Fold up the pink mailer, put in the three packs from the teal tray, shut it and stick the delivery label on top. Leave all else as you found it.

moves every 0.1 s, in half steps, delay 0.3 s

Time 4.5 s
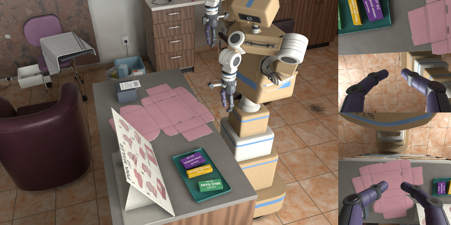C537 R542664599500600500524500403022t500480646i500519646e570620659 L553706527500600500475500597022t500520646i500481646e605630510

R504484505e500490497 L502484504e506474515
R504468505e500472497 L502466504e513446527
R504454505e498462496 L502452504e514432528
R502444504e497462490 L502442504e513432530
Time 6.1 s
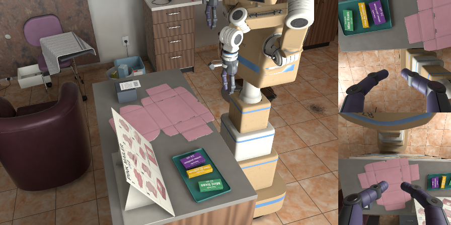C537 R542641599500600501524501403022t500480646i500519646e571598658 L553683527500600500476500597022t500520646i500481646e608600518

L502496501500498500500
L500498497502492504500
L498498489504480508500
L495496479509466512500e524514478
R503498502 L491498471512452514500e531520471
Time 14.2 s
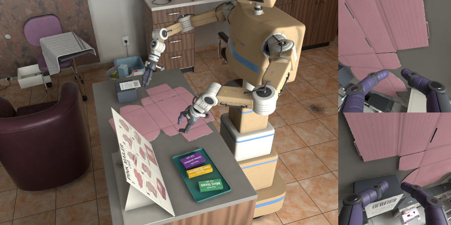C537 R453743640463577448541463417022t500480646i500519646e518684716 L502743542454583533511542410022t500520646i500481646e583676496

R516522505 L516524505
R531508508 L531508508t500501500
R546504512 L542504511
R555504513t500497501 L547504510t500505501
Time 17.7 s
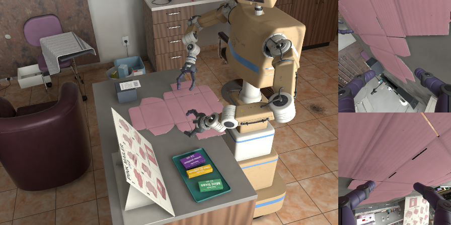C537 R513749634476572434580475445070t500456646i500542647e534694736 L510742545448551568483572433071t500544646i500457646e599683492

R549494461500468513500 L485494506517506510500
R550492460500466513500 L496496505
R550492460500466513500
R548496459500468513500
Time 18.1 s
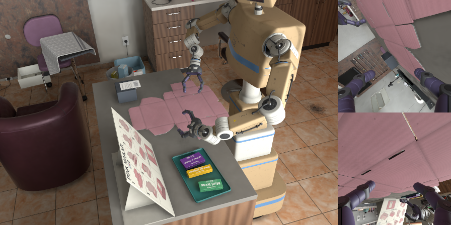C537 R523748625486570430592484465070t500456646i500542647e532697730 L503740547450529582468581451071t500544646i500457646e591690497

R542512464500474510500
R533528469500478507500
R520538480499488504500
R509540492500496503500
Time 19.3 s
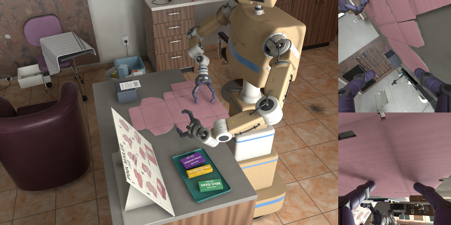C537 R538756610500569428600499499069t500457646i500543647e532706717 L503740548451526583466582454071t500544646i500457646e590691498

R506514505496496519500 L502498501
R509514504493496530500
R506514505493498532500i500501500 L503498502
R506514505495500531500e540528517 L498498523502502501500
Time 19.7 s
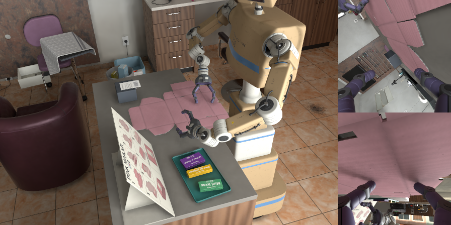C537 R538756611497568427600504500069t500457646i500543647e532707718 L503740548451526583466582454071t500544646i500457646e590691498

R505514504495500531500 L486496556505506504500
R502512507497500525500 L479496582506510505500
R500510507498502513500 L477496588508512506500
L480494580511516506500
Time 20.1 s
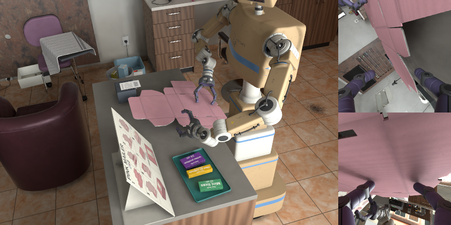C537 R539758610483561423596527500070t500455646i500542646e541712722 L502741551451525584465582455071t500544646i500457646e590692499

Rt500501500i500502501 L484486568514518505500
R493496502502508494500 L491484546511514506500
R482480497500520487500 L498490523
R474466488495530484500
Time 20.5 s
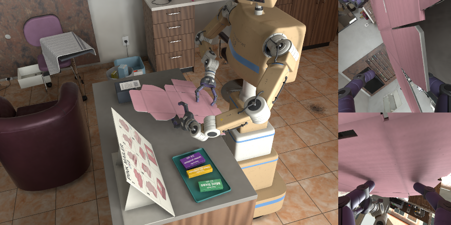C537 R539758611478558421594535500070t500456646i500542646e546716724 L498740567459517590458584465071t500544646i500457646e581696506

R474460485493532482500
R477464488494532481500i500499500
R475470487493532482500
R475480487493532482500i500499500
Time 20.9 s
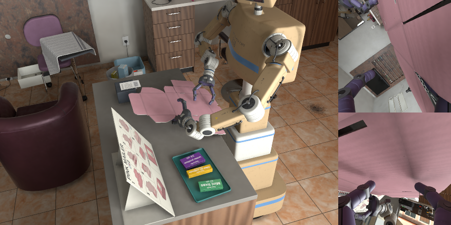C537 R534754609472559424595526485071t500457646i500545647e546716722 L497738572463513592455584470071t500544646i500457646e576697510

R475492487493532482500
R474500488493530482500
R474506488494532481500 Lt500499500
R480512490496526485500
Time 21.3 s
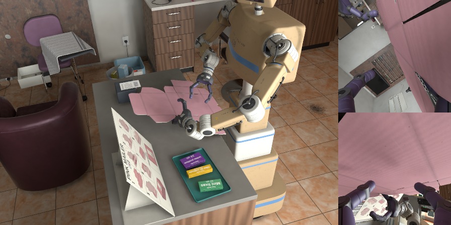C537 R529749606463560429592512463071t500457646i500544647e546719717 L497738572463513592455584470071t500544646i500457646e577697510

R494516495498512493500
R500522503
R502528504
R502530504
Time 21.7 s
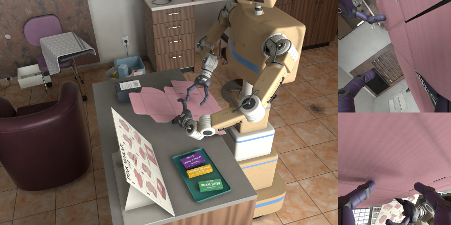C537 R523751604457562434584500445070t500457646i500544647e548722710 L497738572463513592455584470072t500545646i500457646e577697510

R505530504 Lt500496500
R506528505 Lt500495500
R505524506i500499499 Lt500494500
R504522505 L502494504500500500500
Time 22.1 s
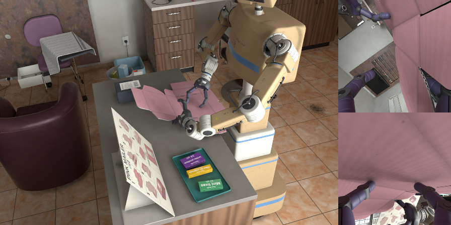C537 R523755604456561434584501445070t500457646i500544647e549723710 L497739572463513592455584470074t500547646i500457646e577697510

R504522505t500501500 Lt500494500
L500496503
Rt500501500 Lt500494500
Ri500499501
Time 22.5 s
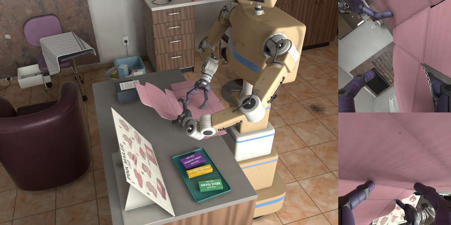C537 R523756603456560433583500445071t500456646i500543646e550723710 L497738572463512592455584471072t500546646i500457646e576697510

L511502506500502510500
L526510512499508524500
L541510515495512534500
Ri500499502 L547494517488516533500
Rt500502501 L553486519482516531500
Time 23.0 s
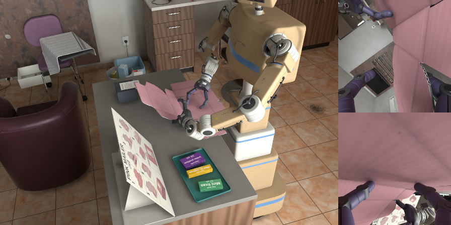C537 R523756603456560433583500445071t500456646i500543646e550723710 L497738572463511592452583471071t500544646i500457646e577697511

L555486520477514528500
L556492522474512528500t500495500
L553498522473508527500
L553506522471506529500
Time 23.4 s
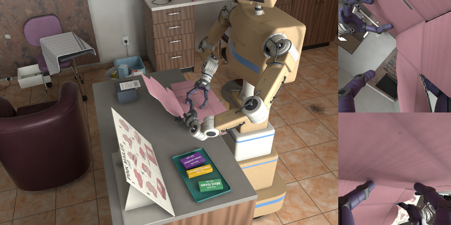C537 R523756603456560433584500445071t500456646i500543646e550723710 L506739575470511595432567471071t500544646i500457646e580696507

L552510521471506529500
Rt500503500 L551516518474510528500
L546524515477512531500
L538528509479516532500e502490494
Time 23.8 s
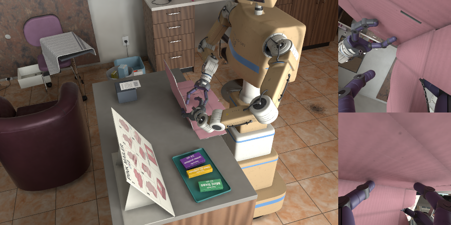C537 R523756603456560433584499445071t500456646i500543647e550723710 L516738579472523593418545464071t500544646i500457646e586691500

L532530504480518530500
L522530501480518527500
L514526501478520526500t500497500
L500518500479522525500t500498500
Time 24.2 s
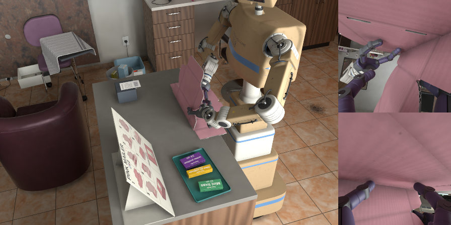C537 R523756603456560433584499445071t500456646i500543647e550723710 L525743581472532591408518466070t500543646i500457646e590688497

Rt500504500 L484512498481524526500
L472508497481522523500t500499500
L469506495480520520500
L473508493481520519500t500499500
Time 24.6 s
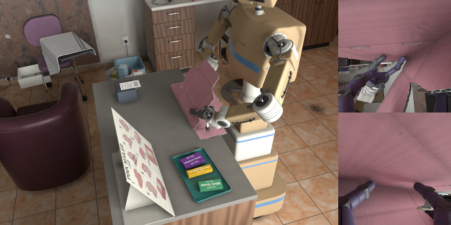C537 R523756603456560433584499445071t500456646i500543647e550723710 L528748581478540589403494478069t500542646i500457646e587686498

L477510491484522518500t500499500
Ri500499500 L485514494488520516500t500499500
L495520496490512513500t500499500
L504522501493504510500t500499500
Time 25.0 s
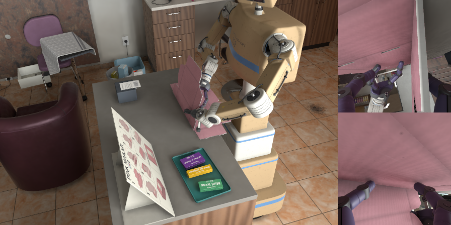C537 R523756603457560433584499445071t500456646i500543647e550723710 L522750579485548586403477495070t500543646i500457646e578683501

L506522502t500499500
L504526501
hold
Lt500496500i500495503
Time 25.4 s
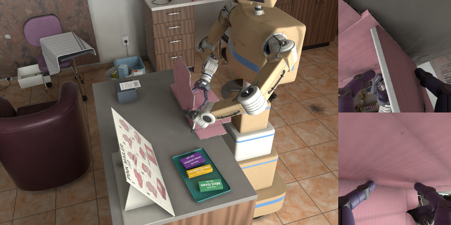C537 R523756603456560433584500445071t500456646i500544646e550723710 L520753578488552585406468507070t500545646i500458646e574682504

Rt500505501 Li500494503
Lt500495500i500493503
R504512508t500513500i500488501 Lt500497500i500489503
R503494510i500488500 L497522500i500488503
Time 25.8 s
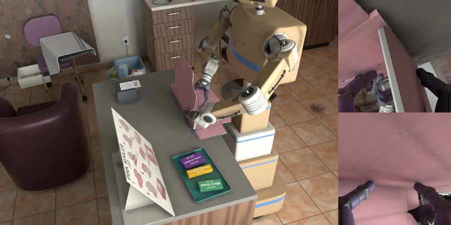C537 R523756603456560433583500445071t500456646i500543646e550723710 L521754579489552585405469507069t500547646i500461645e574682504

R498484526 L496522502i500487503
R486482549t500505500i500488500 Li500486502
R478490573500494497500t500505500i500495500e477454578 L499524502i500486502
R469500592500484490500t500505500i500495500 Lt500496500i500486502
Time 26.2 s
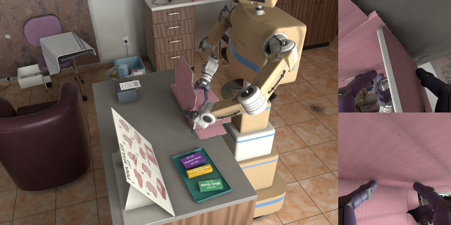C537 R524756604456561434583500445058t500464646i500539647e549723711 L520754578490552585405470507070t500546646i500460646e573682505

R458502603500476490500t500506499i500493499 Li500485502
R454498605498474496500t500514496i500479494
R451492600494472505500t500505499i500493499 Li500484501
R448490591490470510500t500497501i500504501
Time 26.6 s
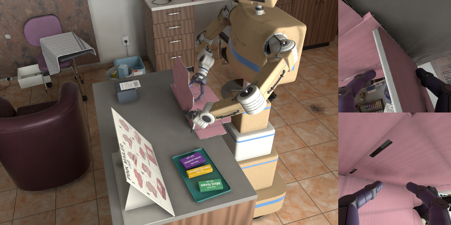C537 R519754617461562432586498449041t500472646i500529647e545714725 L520754578490552585405470507072t500546646i500458646e573682505

R446490580492468511500 Lt500498500i500484501
R445490564493468512500i500508502 Li500483501
R448492544493468512500
R453494523492470511500i500501500 Li500482501
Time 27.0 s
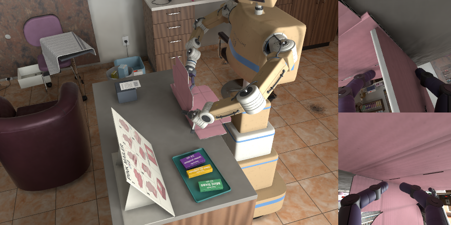C537 R509753638474559424594499466023t500479645i500518645e545698743 L519753578490552585405471507072t500545646i500457646e573682505

R463492500492470511500 Li500482500
R475492479492468511500 Li500481500
R492494467492470511500
R508494459490472510500 Lt500499499i500481500
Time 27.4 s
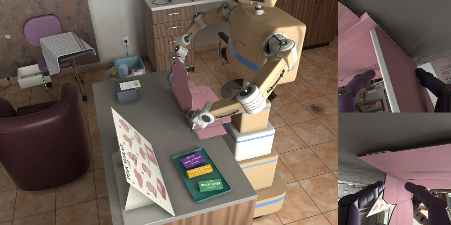C537 R498752648487553416599506488036t500473646i500526647e542692745 L519753578490552585405471507072t500545646i500457647e573682505

R533494469492480507500 Li500481500
R558498493495496504500 Li500480500
R574500500497508500500
R578498488498512499500
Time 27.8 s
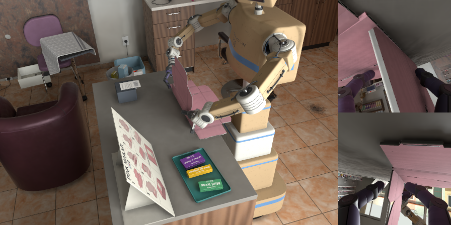C537 R496751642502547411599514509036t500473646i500526647e535694737 L519753578490552585405471507073t500545646i500456646e573682505

R567496467497512500500 Lt500499501i500479500
R556496447497510500500t500502499
R539498437497510500500t500503499
R520498433497512500500 Li500478499
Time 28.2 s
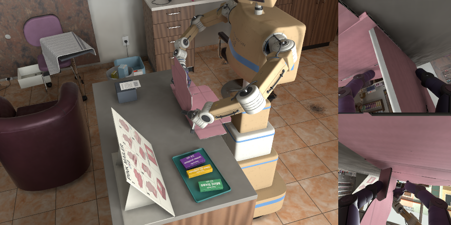C537 R509751640500545411599515507038t500472646i500526647e542695743 L519753578490552585405471507073t500546645i500456646e573682505

R503498432497512500500e488532459
R487500440498512499500e483528455 Lt500498500
R483498455500510500500 Li500477499
R489498477
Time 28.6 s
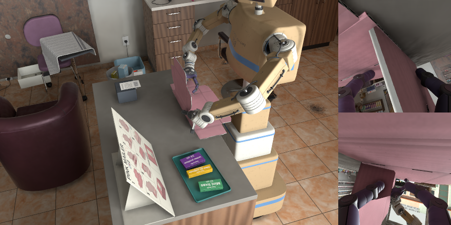C537 R517750628492543410599516499036t500474646i500526647e544702739 L519753578490552585405470507074t500546646i500456646e573682505

R515496496501498506500
R546494505502490514500t500499501 Li500477499
R571492508503486522500
R582494506505482526500t500499501
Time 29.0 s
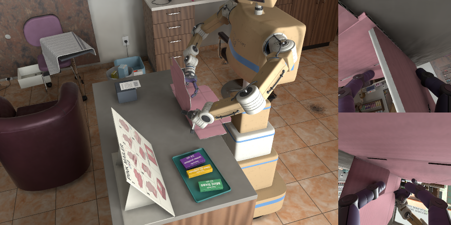C537 R515750618487542410599515493035t500475645i500526647e542706733 L519753578490552585405471507074t500546646i500455646e573682505

R585494506506480529500t500499500
R585496506506480529500 Lt500497500i500476499
R586498504503480530500
R583498499502480531500
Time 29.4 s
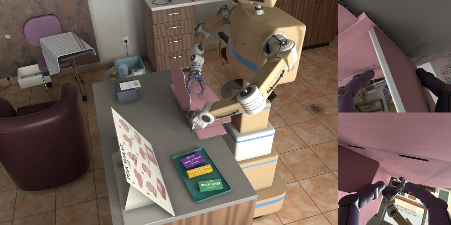C537 R527750619489543410596529502036t500474646i500526647e545707736 L519753578490552585405470507074t500546646i500455646e573682505

R580502497502480534500
R572508494502480534500
R564514490502482534500 Li500475498
R552518484499482532500
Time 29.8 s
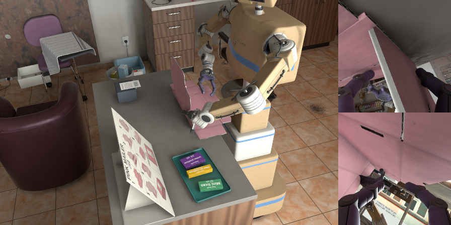C537 R545749620492544410586549517036t500473646i500526647e552709739 L519753578490552585405470507074t500546646i500455646e573682505

R534516485498486526500
R516508492
hold
Li500475498
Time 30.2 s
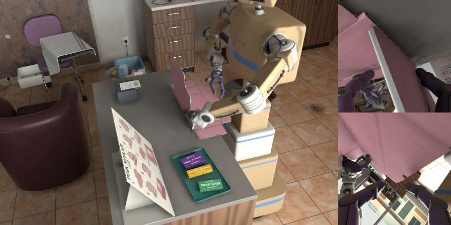C537 R558752618494543410568568528036t500473646i500526647e559714737 L519753578490552585405470507074t500546646i500455646e573682505

Lt500497499
hold
hold
R500500500 Lt500498500i500474498
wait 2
R500498500
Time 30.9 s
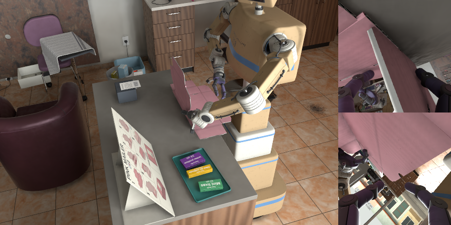C537 R560753617494542410564571529036t500473646i500526647e560715736 L519753578490552585405470507074t500546645i500455646e573682505

hold
R501500498500498503500
R507510488499492514500 Lt500498501
R511518476497488528500
R505522466493490530500
R494518461489492529500
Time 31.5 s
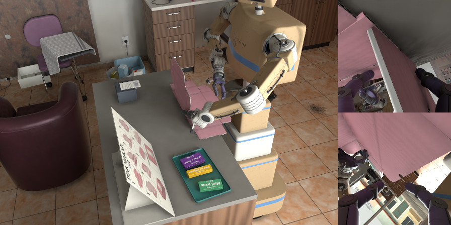C537 R560753617494542410563572530036t500473646i500526647e560715736 L519753578490552585405470507074t500546646i500455646e573682505

R485512456487494525500 Lt500498500
R479500457486494519500
R483468473491498506500
R487436488499502494500
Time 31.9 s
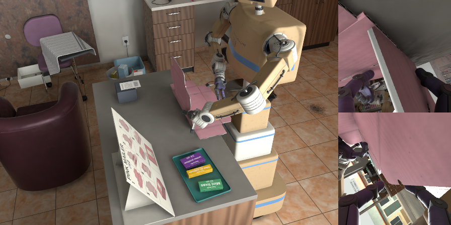C537 R560758610493537407546584530036t500473646i500526647e562720730 L519753578490552585405470507074t500546646i500455646e573682505

R478426493503504490500e460484500
R460426487503504490500e446480490
R441440482503502492500i500490499
R427458478504502495500i500485498 Lt500498499
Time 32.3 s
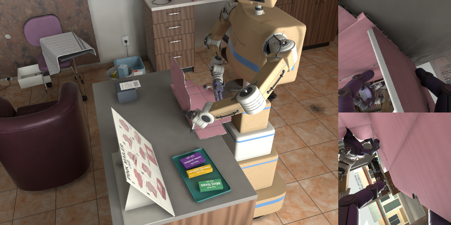C537 R556752604493531405540588525040t500473646i500529647e559722726 L519753578490552585405470506074t500546646i500455646e573682505

R415486474505506494500i500483498
R413506473503508492500i500484497 Li500473498
R441510482i500485497
R482502497501504498500i500488497
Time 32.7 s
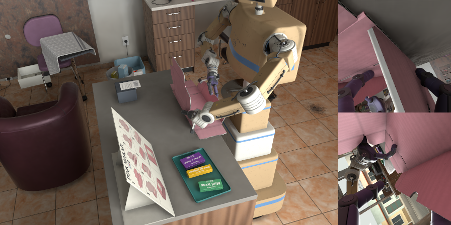C537 R546741601493534406546585527045t500473646i500535648e548717723 L519753578489552585405470506074t500546646i500455646e573682505

R536492519503504490500
R577484537503504480500i500497500
R584484555503504480500i500502501
R572488568504502485500i500504502
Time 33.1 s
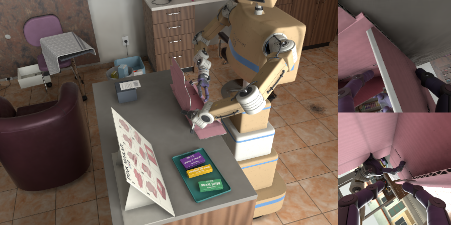C537 R535742597492535407550582527030t500473646i500520645e542715719 L519753578490552585405470507075t500546646i500455646e573682505

R543496577503504490500i500506502
R518502580500504493500i500507501 Lt500499501
R494508582497502498500i500506501
R479512582496502499500
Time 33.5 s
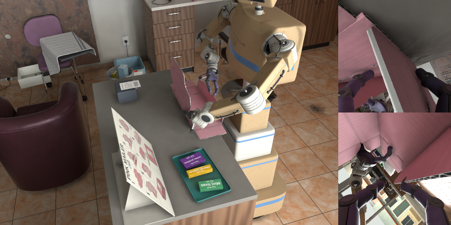C537 R550739608494539408561575527029t500473646i500518645e549715729 L519753578490552585405470507075t500546646i500455646e573682505

R468514583494502501500 Lt500498500
R458516583494504501500
R452518581495504504500 Li500473497
R446516580495504504500
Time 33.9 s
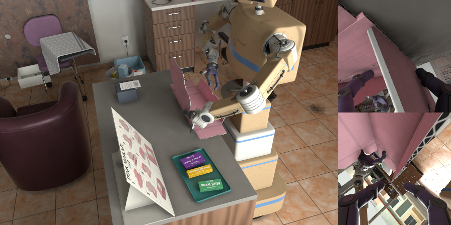C537 R550741625493538408564573525035t500473646i500525647e555705745 L519753578490552585405470507075t500546646i500455646e573682505

R446516577495502504500
R444514566496502505500
R437504528496502505500
R427492491
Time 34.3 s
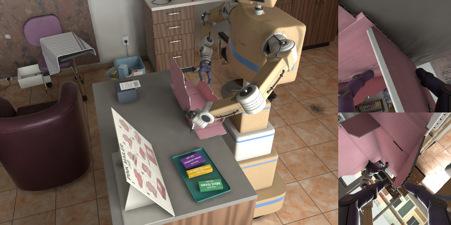C537 R540744642490535407563575521036t500473646i500526647e558692755 L519753578490552585405470507075t500546646i500454646e573682505

R434488461e463522473
R450490450
R471490441i500498499
R492488437
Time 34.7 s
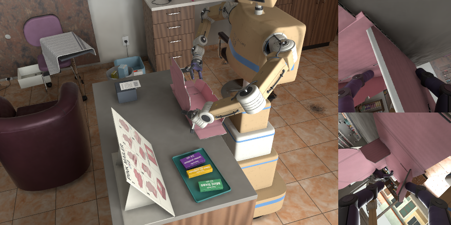C537 R526745649488532406562577518037t500473646i500527647e556689756 L519753578490552585405470507075t500546646i500454646e573682505

R514486438
R526488442
R522492464i500499500
hold
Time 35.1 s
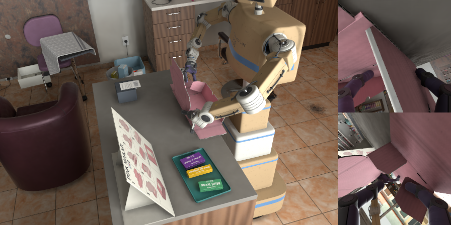C537 R519744638488532406562577518036t500473646i500526646e550695749 L519753578490552585405470507075t500546646i500454646e573682505

hold
Ri500500501 Li500474498
hold
hold
